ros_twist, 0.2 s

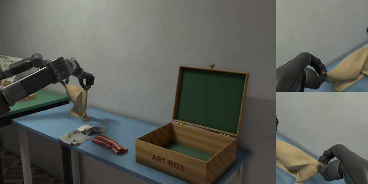R 722 -52 215, 21 21 -96, 97 7 23, 0, tips 17 45 122, 23 56 125, 6 52 123, -10 43 56, -22 42 51. L 723 153 216, 21 -21 -96, -97 7 -23, 0, tips 16 -44 122, 24 -55 124, 6 -53 123, -10 -43 56, -22 -42 50. Base. Camera -372 -1360 615, 75 62 -25, 64 -77 -1

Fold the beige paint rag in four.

right_twist: {linear: {x: -0.053, y: -0.001, z: -0.049}, angular: {x: 0.00, y: 0.07, z: 0.00}}
right_gripper: {position: 0.000}
right_thumb: {thumb_x: 0.000, thumb_y: 0.000, thumb_z: 0.000}
right_index: {index_x: 0.000, index_y: 0.000, index_z: 0.000}
right_middle: {middle_x: 0.000, middle_y: 0.000, middle_z: 0.000}
right_ring: {ring_x: 0.000, ring_y: 0.000, ring_z: 0.000}
right_little: {little_x: 0.000, little_y: 0.000, little_z: 0.000}
left_twist: {linear: {x: -0.053, y: -0.002, z: -0.054}, angular: {x: -0.01, y: 0.06, z: 0.00}}
left_gripper: {position: 0.000}
left_thumb: {thumb_x: 0.000, thumb_y: 0.000, thumb_z: 0.000}
left_index: {index_x: 0.000, index_y: 0.000, index_z: 0.000}
left_middle: {middle_x: 0.000, middle_y: 0.000, middle_z: 0.000}
left_ring: {ring_x: 0.000, ring_y: 0.000, ring_z: 0.000}
left_little: {little_x: 0.000, little_y: 0.000, little_z: 0.000}
cmd_vel: {linear: {x: 0.000, y: 0.000}, angular: {z: 0.00}}
